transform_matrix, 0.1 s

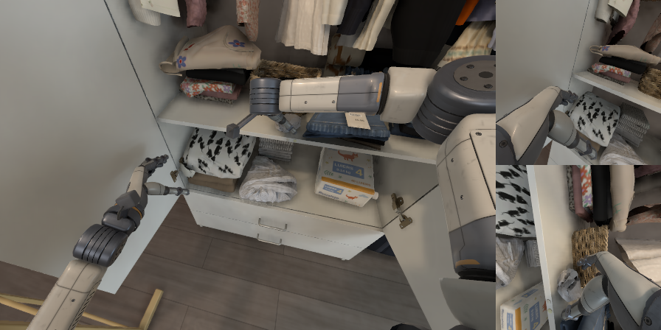R 576 -150 895, 21 -62 -76, 97 23 8, 92, tips 15 -7 124, 24 100 126, 7 99 126, -10 41 66, -21 39 59. L 454 165 818, 58 -61 -53, -80 -53 -27, 96, tips 15 12 123, 21 -106 124, 4 -106 125, -13 -107 122, -28 -104 102. Camera 117 -6 1231, 65 -5 -76, -8 -100 0
right matrix: -0.119 0.971 0.209 0.576 0.754 0.225 -0.617 -0.150 -0.645 0.085 -0.759 0.895; gripper: 0.092; thumb: 0.015 -0.007 0.124; index: 0.024 0.100 0.126; middle: 0.007 0.099 0.126; ring: -0.010 0.041 0.066; little: -0.021 0.039 0.059
left matrix: 0.120 -0.802 0.585 0.454 -0.580 -0.535 -0.615 0.165 0.806 -0.266 -0.529 0.818; gripper: 0.096; thumb: 0.015 0.012 0.123; index: 0.021 -0.106 0.124; middle: 0.004 -0.106 0.125; ring: -0.013 -0.107 0.122; little: -0.028 -0.104 0.102

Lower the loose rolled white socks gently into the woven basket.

right matrix: -0.108 0.973 0.203 0.579 0.756 0.213 -0.619 -0.159 -0.646 0.086 -0.759 0.881; middle: 0.007 0.100 0.126; ring: -0.010 0.041 0.065; little: -0.022 0.039 0.059
left matrix: 0.120 -0.802 0.585 0.454 -0.580 -0.534 -0.615 0.165 0.806 -0.266 -0.530 0.818
